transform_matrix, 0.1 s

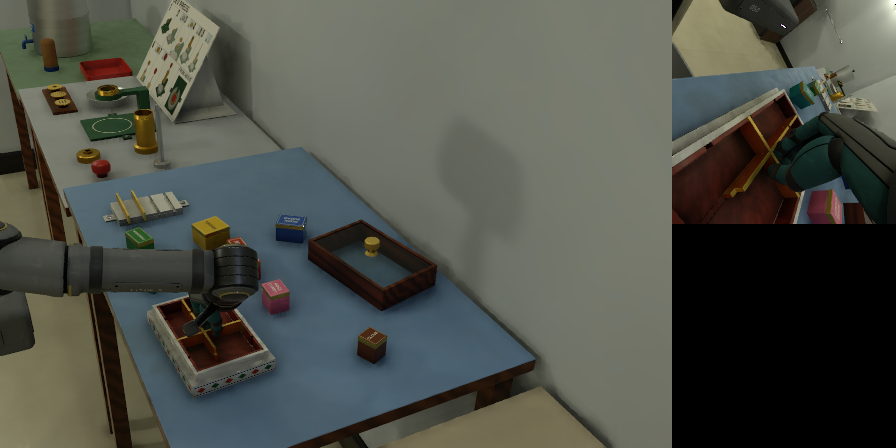R 430 -231 35, 18 9 -98, -17 98 6, 0, tips 12 32 104, 20 45 105, 5 44 105. Base. Camera 153 -1139 771, 41 76 -50, 89 -46 3
matrix: -0.969 -0.170 0.180 0.430 -0.156 0.984 0.088 -0.231 -0.192 0.057 -0.980 0.035; gripper: 0.000; thumb: 0.012 0.032 0.104; index: 0.020 0.045 0.105; middle: 0.005 0.044 0.105
base: 0.000 0.000 0.000

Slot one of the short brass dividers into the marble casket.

matrix: -0.969 -0.170 0.179 0.430 -0.156 0.984 0.088 -0.231 -0.191 0.057 -0.980 0.034; gripper: 0.001; thumb: 0.012 0.031 0.104; index: 0.020 0.047 0.105; middle: 0.005 0.045 0.105
